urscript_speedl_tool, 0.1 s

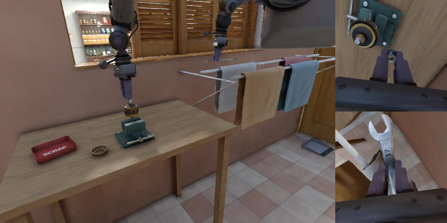R 294 112 1148, -14 99 0, -4 0 100, 18. L -176 197 722, 0 100 0, -65 1 76, 16. Base. Camera 370, -2 36 93, 100 4 0

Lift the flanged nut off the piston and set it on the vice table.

speedl(in_tool([0.000, 0.000, 0.000, 0.00, 0.00, 0.00]), a=5) # right
rq_move(234) # right
speedl(in_tool([-0.011, 0.157, 0.151, 0.00, -0.04, 1.79]), a=5) # left
rq_move(230) # left
set_base([0.000, 0.000, 0.00])
